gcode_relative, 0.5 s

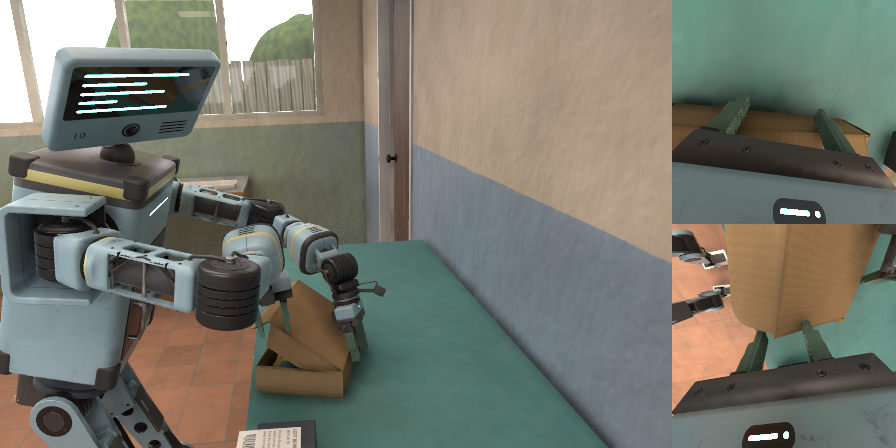R 375 -98 163, 13 1 -99, 99 8 13, 48. L 577 -21 48, 18 -26 -95, -32 -93 20, 90. Base. Camera 433 -1147 693, 8 96 -27, 99 -9 -3

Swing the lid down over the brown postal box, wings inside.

T1 G91 G1 X-6.5 Y9.1 Z42.1 A0.1 B-0.1 C-5.7 S48.1
